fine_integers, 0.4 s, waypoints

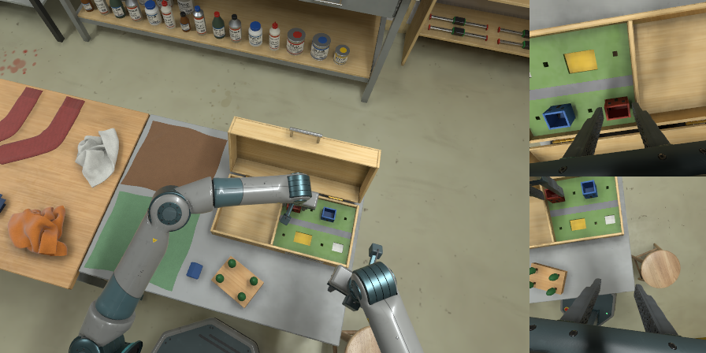R 500 -272 253, 1 3 -100, -4 -100 -3, 64. L 722 -28 72, 17 4 -99, -24 97 0, 55. Base. Camera 305 -140 1265, 35 19 -92, 48 -88 0
49994,-27171,25339,-31120,666,-170,6398,72158,-2768,7201,-3542,29498,313,5541,0,0,0

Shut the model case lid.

55992,-22047,28514,-29353,4161,-793,5398,68608,1457,13332,-812,29898,96,5541,-3,-1,-3
